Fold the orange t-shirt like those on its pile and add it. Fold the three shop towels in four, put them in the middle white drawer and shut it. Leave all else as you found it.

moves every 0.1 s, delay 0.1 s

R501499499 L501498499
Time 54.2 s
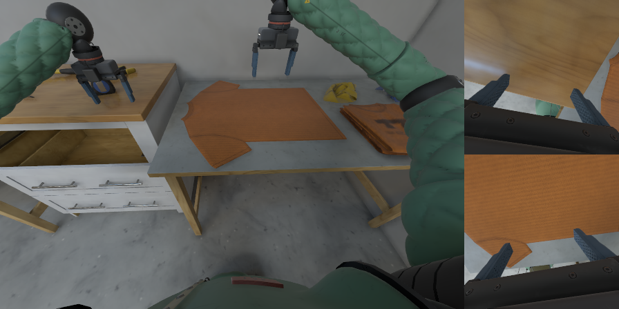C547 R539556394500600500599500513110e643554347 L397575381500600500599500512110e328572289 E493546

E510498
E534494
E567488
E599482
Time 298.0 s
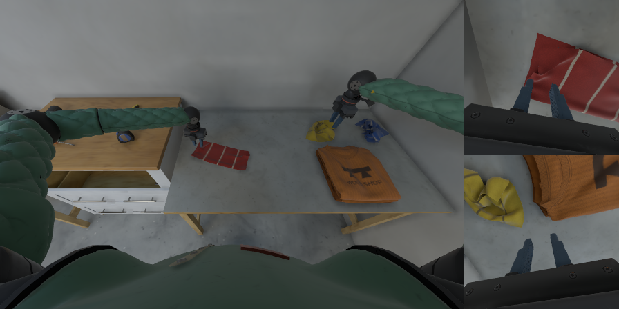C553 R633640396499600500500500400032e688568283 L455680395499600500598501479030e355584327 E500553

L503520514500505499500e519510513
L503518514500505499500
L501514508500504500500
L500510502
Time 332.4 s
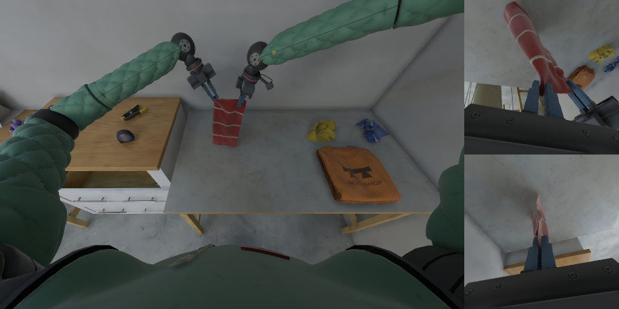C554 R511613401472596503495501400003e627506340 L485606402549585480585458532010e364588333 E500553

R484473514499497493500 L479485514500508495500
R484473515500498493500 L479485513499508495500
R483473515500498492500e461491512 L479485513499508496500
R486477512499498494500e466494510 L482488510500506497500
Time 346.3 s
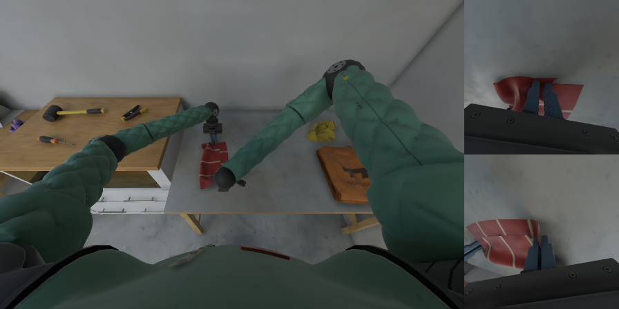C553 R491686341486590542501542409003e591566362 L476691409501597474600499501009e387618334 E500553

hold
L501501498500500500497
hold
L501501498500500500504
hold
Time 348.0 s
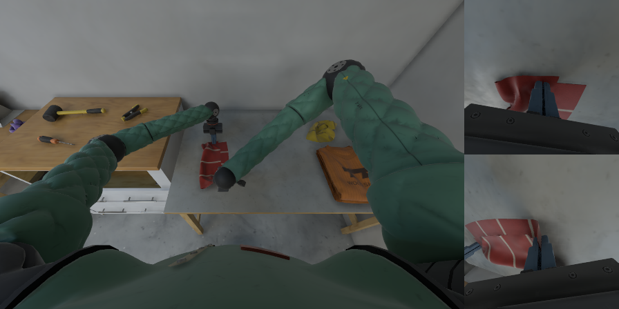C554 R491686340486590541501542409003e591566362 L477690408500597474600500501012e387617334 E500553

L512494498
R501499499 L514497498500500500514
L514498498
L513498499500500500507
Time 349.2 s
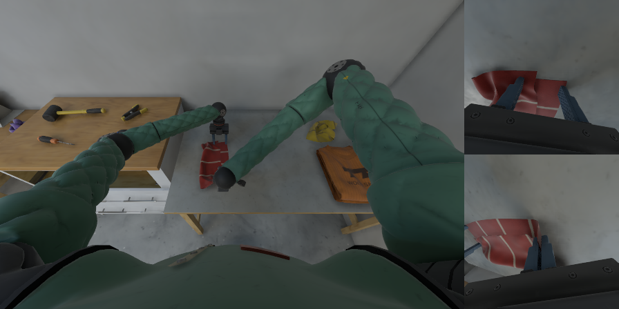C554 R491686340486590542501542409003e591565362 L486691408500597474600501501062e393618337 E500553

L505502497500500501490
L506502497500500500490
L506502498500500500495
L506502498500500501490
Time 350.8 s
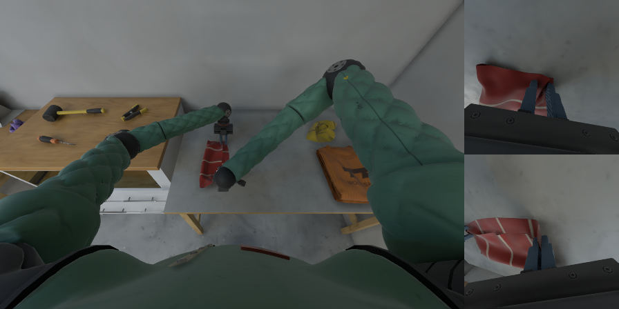C553 R491686341486590542501542409003e591565362 L491691408496597474600504500019e398618339 E500553

L504502498
L505502498500500499507
L505502498
L504502498500500500507
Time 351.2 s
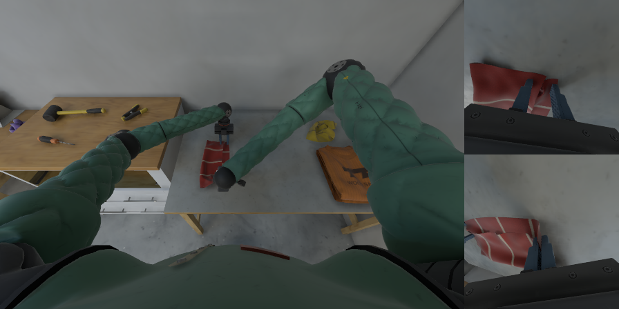C553 R491686341486590542501542409003e591565362 L492691408498597474600502500032e399619339 E500553

L505502498
L505500499500500500503
L504497499
L502492498
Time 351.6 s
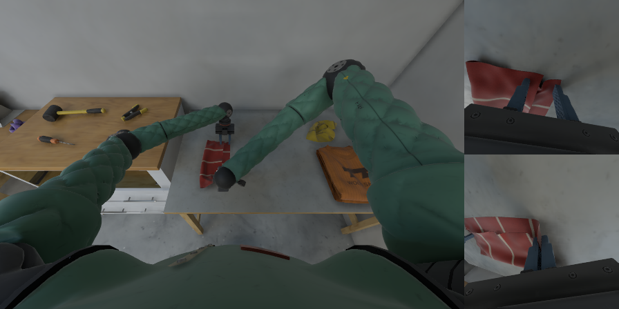C553 R491686341486590542501542409003e591565362 L494691408498597474600502500042e400619340 E500553

L501486498
L495479494500500499500
L485471486e481491497
L477466480500500499500e472489493
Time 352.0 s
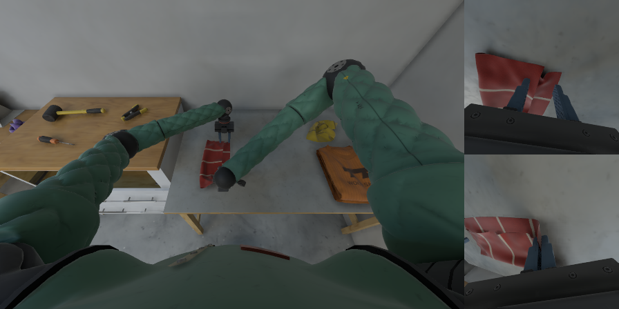C554 R491686340486590541501542409003e591565361 L492685405499597474600501500042e397617339 E500553

L475465478500500498500e470489491
L482474483
L492487492
hold
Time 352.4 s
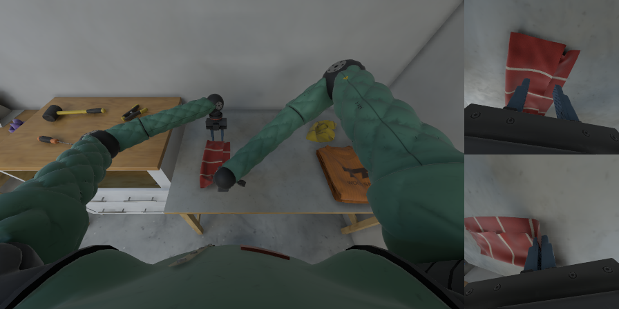C553 R491686341487590542501542409003e591565362 L484673399501597475600499500042e384613335 E500553

hold
L501499499
hold
hold
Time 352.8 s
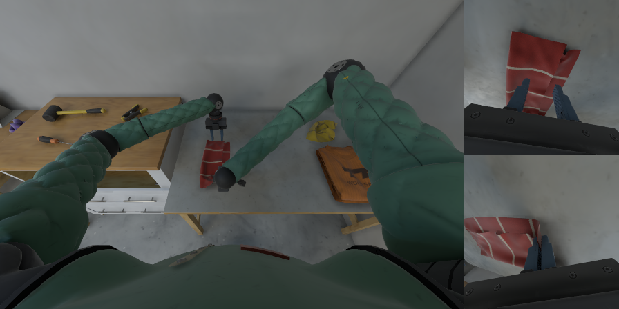C554 R491686340486590541501542409003e591565362 L483673398501597474600499500042e383612335 E500553

L500498497
L500498498
hold
L501498499
hold
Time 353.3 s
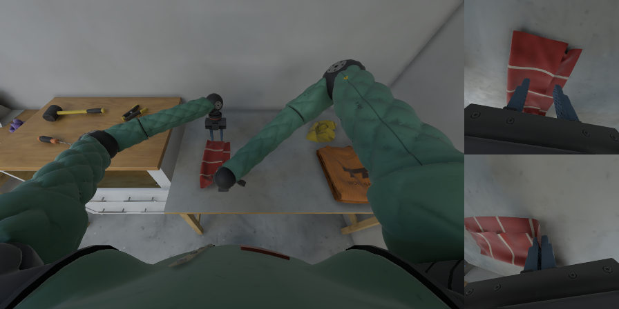C553 R491686340486590542501542409003e591565362 L483672398501597474600499500042e383612335 E500553

L502500499500500500503
L509512498504500499500
L516525497508499497497
L517528497510499497500
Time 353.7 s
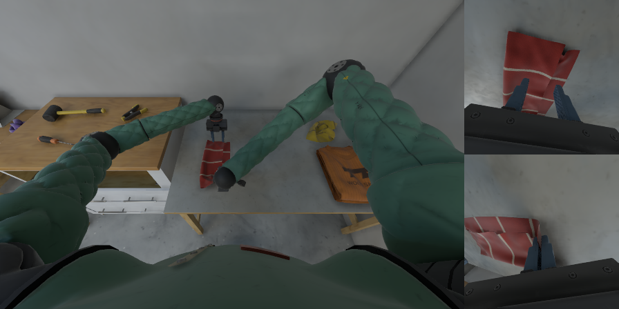C554 R491686340486590542501542409003e591565362 L485676398502597478600498500045e383614334 E500553

L515524498510500497500
L509519498508500497500
L504515499505500498500
L501512499
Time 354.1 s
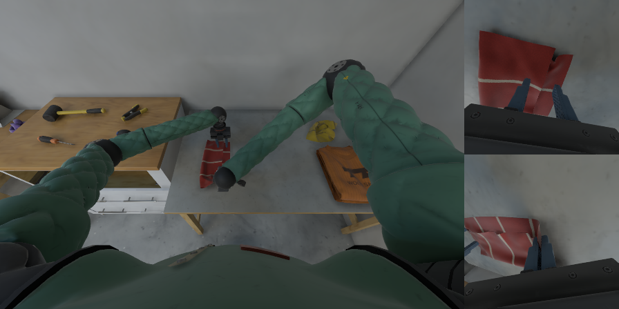C553 R491686341486590542501542409003e591565362 L490687397506599490600494500040e384620331 E500553

L501510499
L501506500
L501503499
L501501499
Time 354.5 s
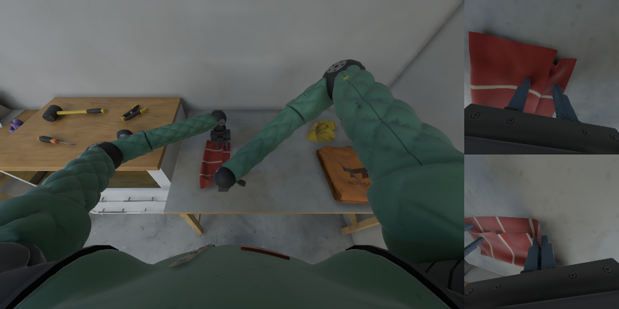C553 R491686341486590541501542409003e591565362 L490691398507599491600493500040e384622330 E500553

hold
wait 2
L498500499500500500490
L496500499500500500490e501498502
L496500498500500500490
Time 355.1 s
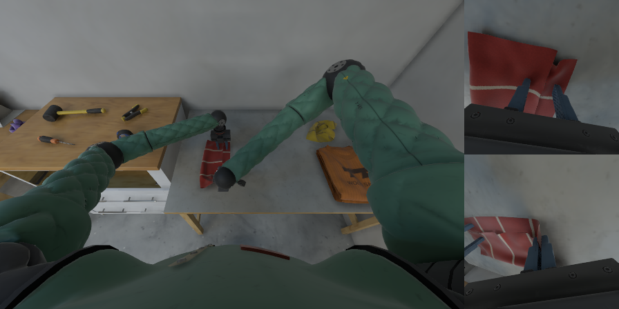C553 R491686341486590542501542409003e591565362 L490691398507599491600493500040e384622330 E500553

L497500498500500500490
L496500499500500500490
L496500499500500500490
L496500499500500500490
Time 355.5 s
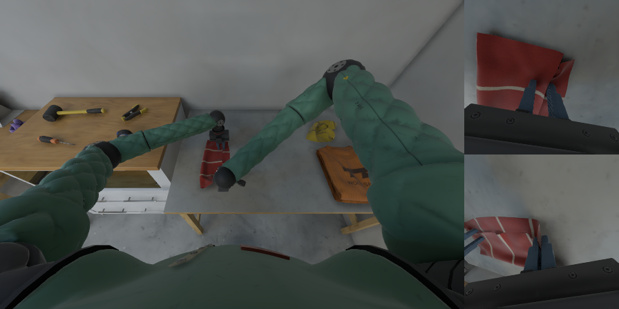C553 R491686341486590542501542409003e591565362 L488691398506599491600494500020e382621330 E500553

L496500499500500500491
L496500499500500500495
L496499499500500500495
L497497499
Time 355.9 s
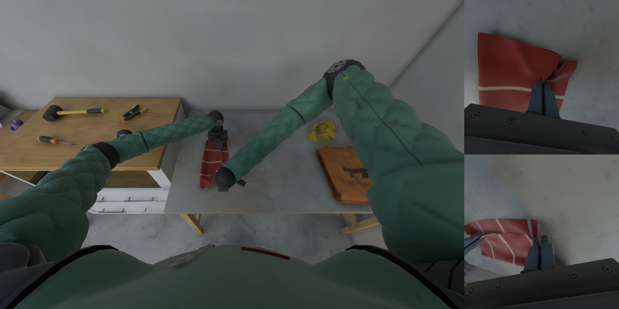C553 R491686341486590542501542409003e591565362 L486692398506599491600494500003e381621329 E500553

L499495499
L500495500
hold
hold
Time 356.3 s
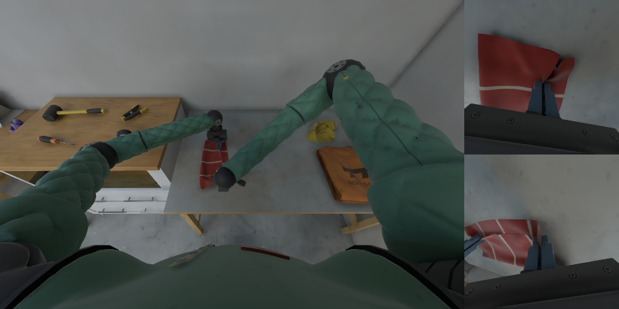C553 R491686341486590541501542409003e591565362 L485691398506599491600494500002e380620328 E500553

hold
L501498499
hold
L502498499
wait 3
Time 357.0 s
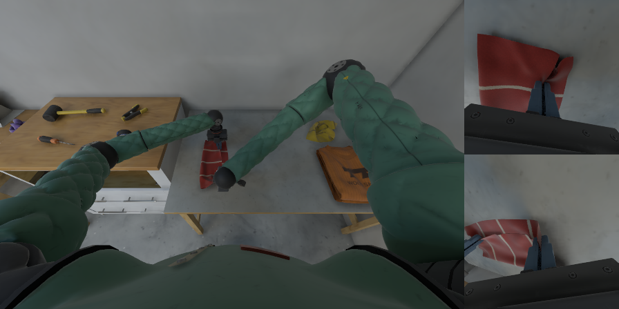C553 R491686341486590542501542409003e591565362 L486690398506599491600494500002e380620329 E500553

hold
L502493499500499503500
L504488499500499506500
L507488498500500508500
L507492497500501508500
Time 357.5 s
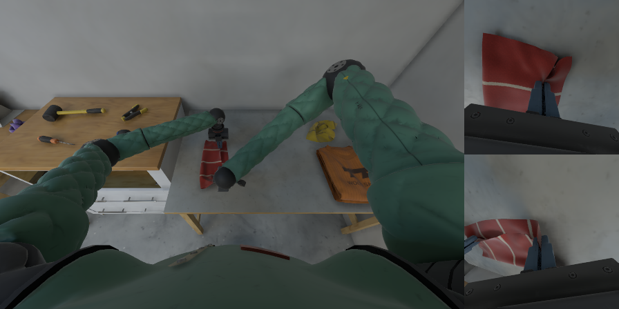C553 R491686341486590542501542409003e591565362 L487687398501600491600499501002e382619330 E500553

L509494498500500508500
L510496498500500508500
L512497498500500508500
L512498498500500508500
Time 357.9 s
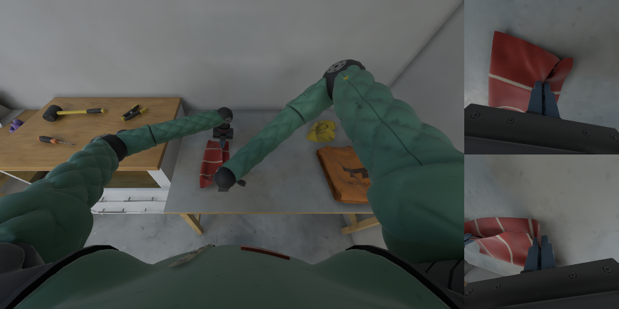C553 R491686341486590542501542409003e591565362 L490686397489599491599511500002e388617335 E500553

L509498498
hold
hold
hold
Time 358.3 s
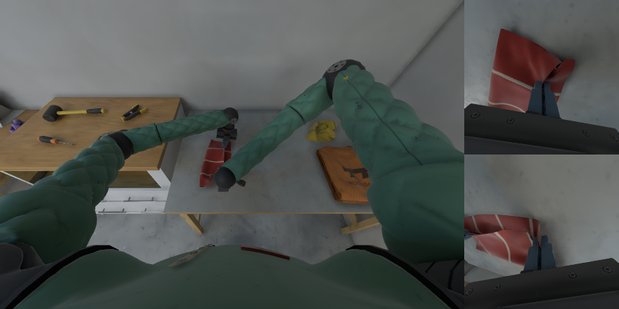C554 R491686340486590542501542409003e591565362 L493686397483598491599517500002e393617338 E500553

hold
L500499499
hold
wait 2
L499493499
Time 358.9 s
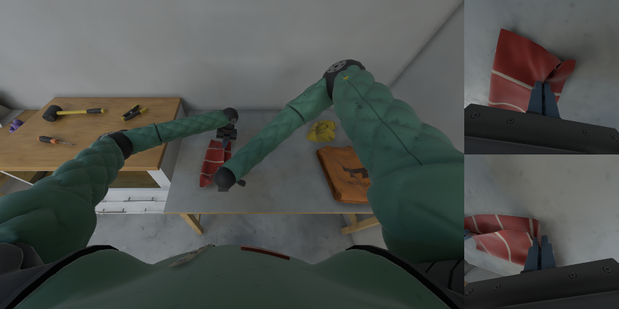C554 R491686340486590542501542409003e591565362 L493686397484598491599516500002e393617338 E500553

L498488498
L497485498
L497485498e500493504
L498485499
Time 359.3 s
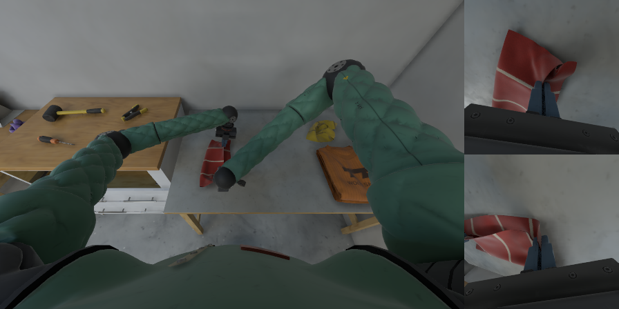C554 R491686340486590542501542409003e591565362 L492682396484598491599516500002e392616338 E500553

L498486499
hold
L500496499
hold
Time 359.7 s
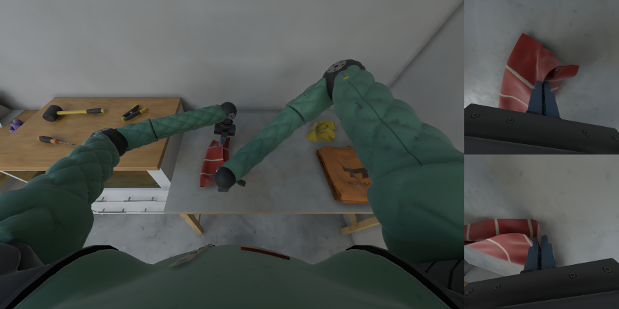C553 R491686340486590542501542409003e591565362 L490677396484598491599516500002e390613338 E500553

L501498499
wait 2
L500506499500500497500
L499513499500500494500
L498516500500500493500
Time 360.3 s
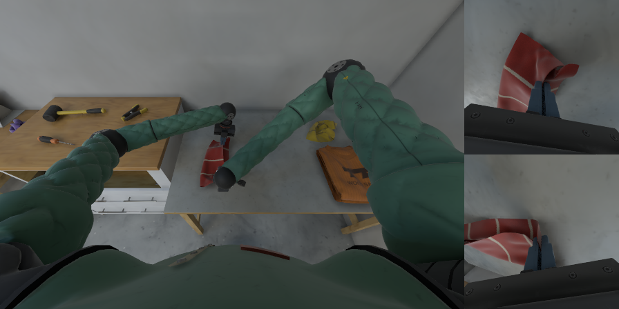C554 R491686340486590542501542409003e591565362 L490680396487599491599513500002e389614338 E500553

L498515500500500493500
L499515499501500492500
L500513500501500492507
L500509499
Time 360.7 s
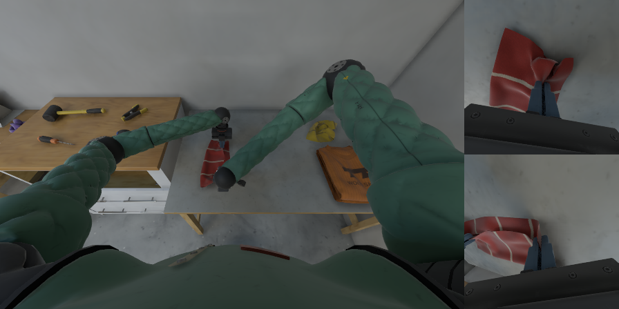C554 R491686340486590541501542409003e591565362 L490687397498600491600502500002e386618333 E500553

hold
hold
hold
hold
hold
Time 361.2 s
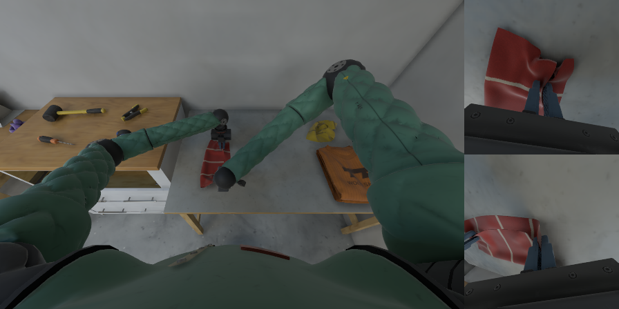C553 R491686341486590542501542409003e591565362 L489688397500600491600500500009e385620331 E500553

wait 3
L501498499500500500497
hold
L502499499
hold
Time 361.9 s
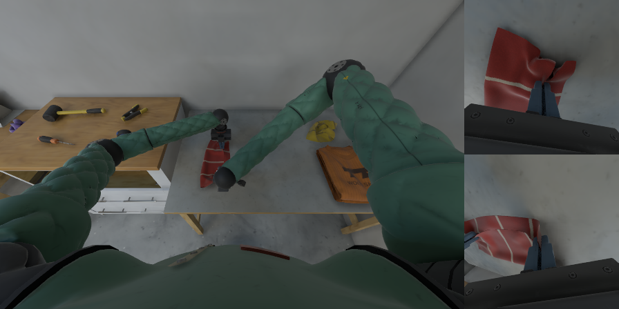C553 R491686341486590542501542409003e591565362 L489688397501600491600500500003e385620331 E500553

hold
L501498499
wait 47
L501498499
L503494499500500503500
L504490499500500505500
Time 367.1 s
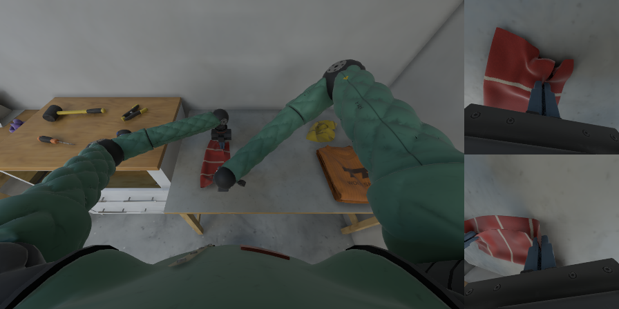C553 R491686341486590542501542409003e591565362 L490688397500600491600500500003e385620332 E500553

L505488499500500506500
L505489498500500506500e514492512
L506488498500500506500
L505489498500500506500
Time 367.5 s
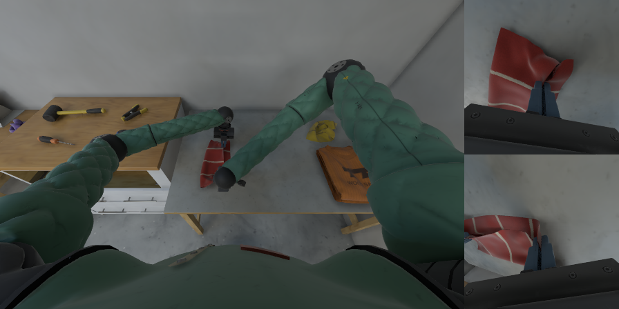C554 R491686341486590542501542409003e591566362 L492684396491599491600509500003e388617335 E500553

L503493499500500504500
hold
hold
hold
hold
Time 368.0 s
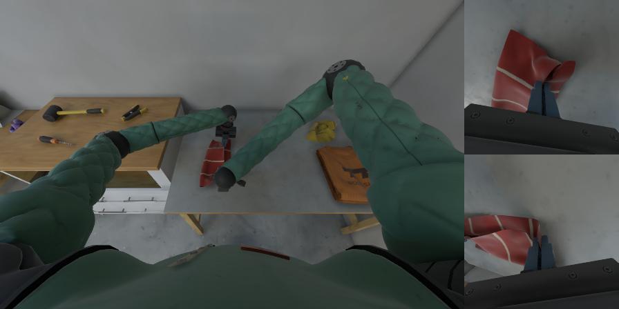C554 R491686340486590542501542409003e591566362 L492682396487599491599513500003e391615338 E500553

L499503499501500498500
L496508499502500495500
L494510499502500494500
L494509500501500494500
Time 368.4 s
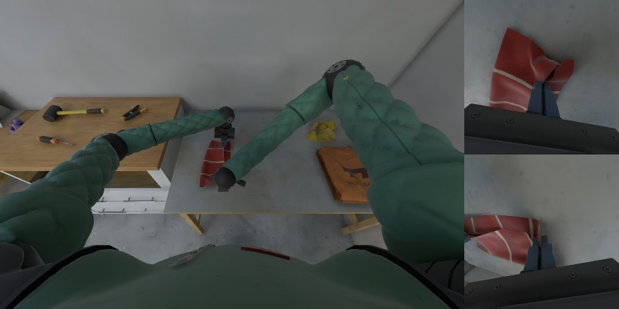C554 R491686340486590542501542409003e591566362 L491685396491599492600509500003e389617336 E500553

L495509500501500494500
L496510499502500495504
L497506499502500496500
L499502499501500498506
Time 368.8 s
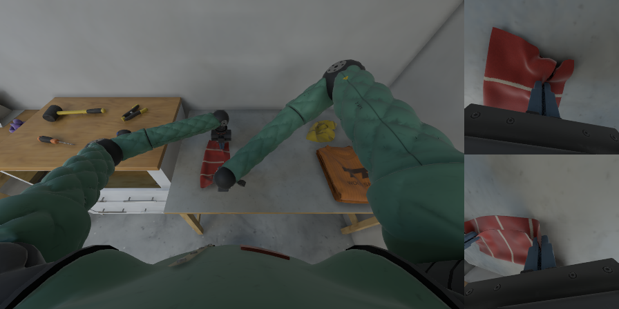C553 R491686341486590542501542409003e591566362 L489689397499600494600501501003e384620332 E500553

L500500498
L501499496
L501499493
L501499490
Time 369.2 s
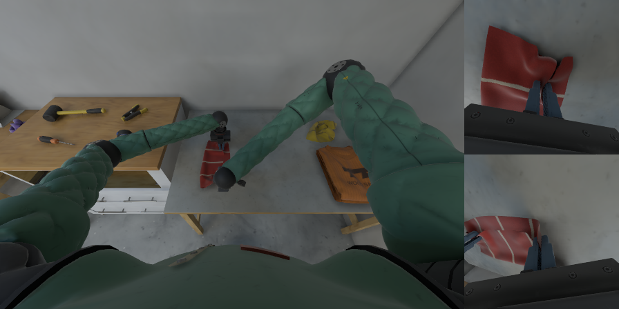C553 R491686341486590541501542409003e591566362 L489690396501600495600499501007e383620330 E500553

L500499488
L501499488
L501499489
L501499489
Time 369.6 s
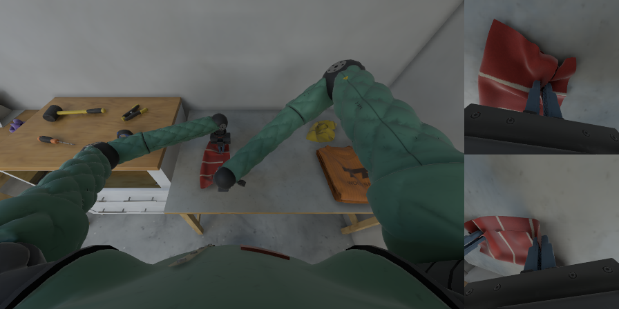C553 R491686341486590542501542409003e591566362 L489690391501600495600499501007e381621329 E500553

L501499489
L501499489e500500500
L500499493
hold
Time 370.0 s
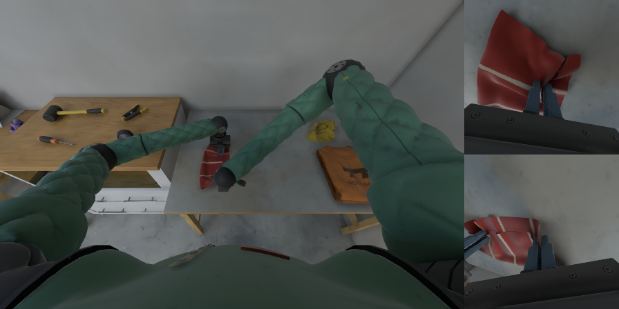C553 R491686341486590542501542409003e591566362 L489690387500600495600500501007e380622327 E500553

hold
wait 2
R501499499501500500514 L501498498500500500497
R501499499501500500509
L501499499
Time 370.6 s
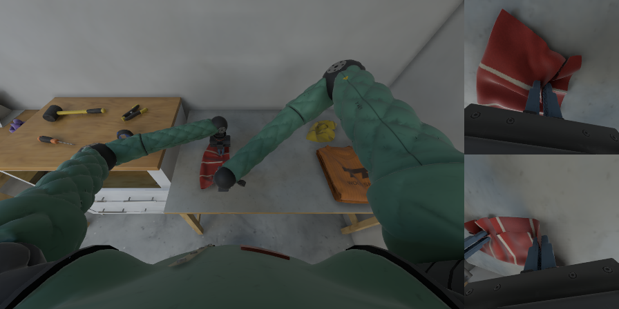C553 R491686341487590542501542409003e591566362 L489690387501600495600499501004e379621327 E500553

L501499499500500500505
R501498499500500500512 L501499499500500500504
hold
R500499499
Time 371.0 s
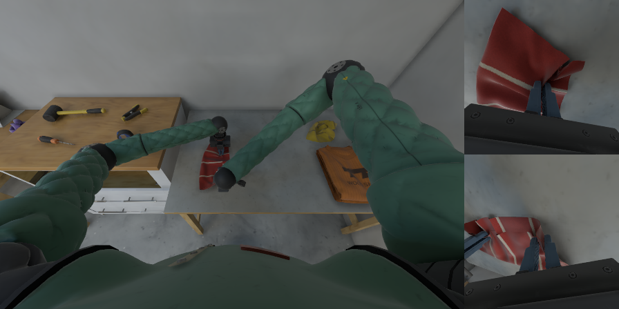C553 R491686341487590542501543409012e591566362 L489690387501600495600499501005e379621327 E500553

L501498499500500500497
R501499499
L501499499500500500504
R501499499500500500511 L501499499500500500495
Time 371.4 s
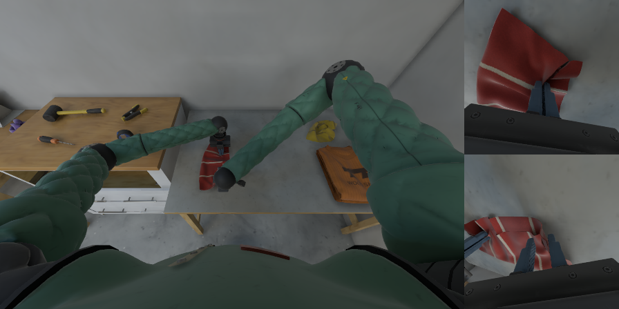C553 R491686341487590542501542409024e591566362 L489690387501600495600499501002e379621327 E500553

hold
R501498498 L501498500
R503494494e514508497 L501495501
R506488489e523514494 L501491502
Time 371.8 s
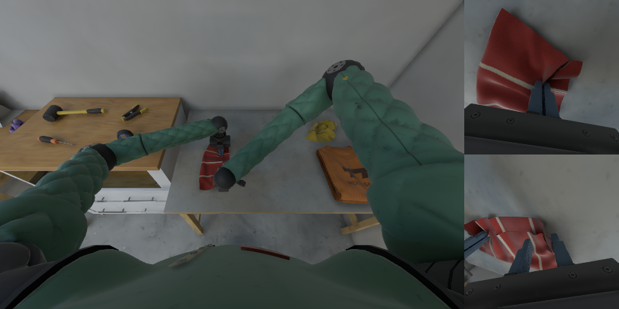C553 R491686340487590542501542409035e591566362 L489690387501600494600499501002e379621327 E500553

R511483485 L501486504
R514480485500499500504 L501481506500501500500
R516480490501495500500 L500479506501504499500
R518483497502490500500e534488492 L500479505503507497500
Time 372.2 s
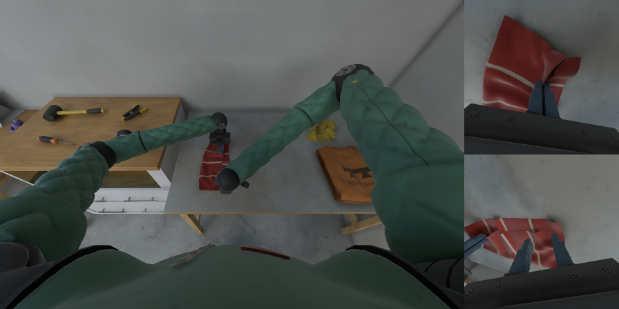C553 R495680335486590542501542409038e599567360 L489685389501600495600499500002e379619329 E500553

R521485503502487500500e550499484 L501478505504509495500
R526487506502485500500e560503477 L502476505504511494500
R528487508503485500500e562504473 L503474505504511495500
R530487510503485500503e564506467 L503472505504511495500
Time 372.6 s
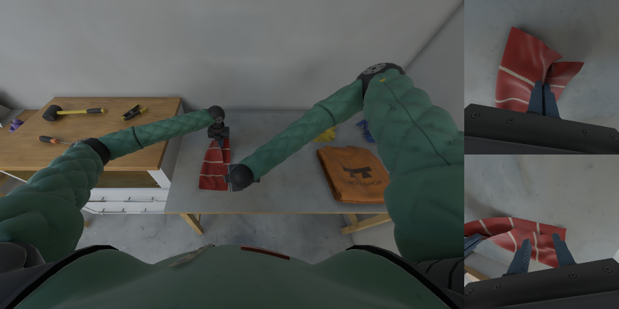C553 R504674336479589541518545412039e618565354 L489676392507600499599493487002e376615329 E500553

R531487511502485499500e563503464 L502472503504510495500
R531486513503485500500e559499461 L501471505504510494500
R530486513503486500496e553497461 L502471505504511494500
R529485513503486500500e550496460 L503471504503511494500
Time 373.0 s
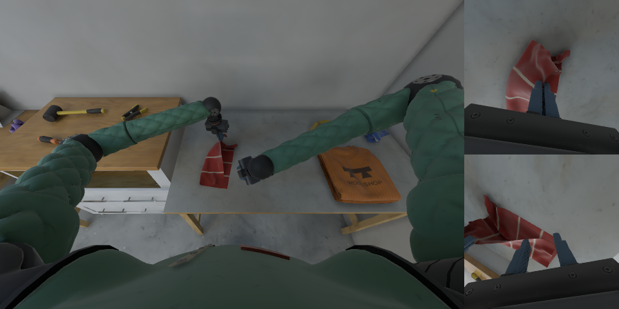C553 R516668342470587539537548421042e644566339 L489664394515599503595486471002e371610329 E500553

R527483513504487500500e546500459 L503472505503511495500
R527481515505488500500e541500459 L503471506503512495500
R526480516505490501500e531491466 L504470505503512494500
R525478518506491502500e527479471 L505470505503512494500
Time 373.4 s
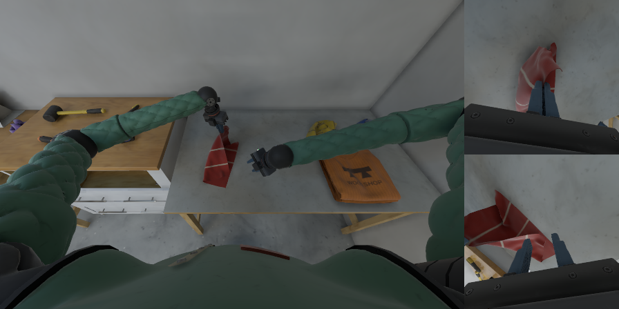C553 R529661348463585537552552432036e665566320 L491652397524597505587481454002e369606330 E500553

R524475520507491502500e523479472 L507470506503512494500
R524474521506492501500e523487470 L509469506503512494500
R525474523506491501500 L510469506503513495500
R525472525507491502500 L511468506503512495500
